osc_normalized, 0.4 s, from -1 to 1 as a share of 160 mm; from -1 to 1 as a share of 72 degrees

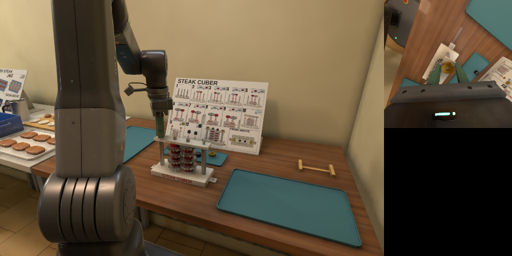R 458 115 148, 0 0 -100, 79 61 0, 36. Base. Camera -153 -271 443, 85 37 -37, 40 -92 -1

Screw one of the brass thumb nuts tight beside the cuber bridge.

[0.003, 0.000, 0.000, 0.000, 0.000, 0.674, 0.35, 0.000, 0.000, 0.000]
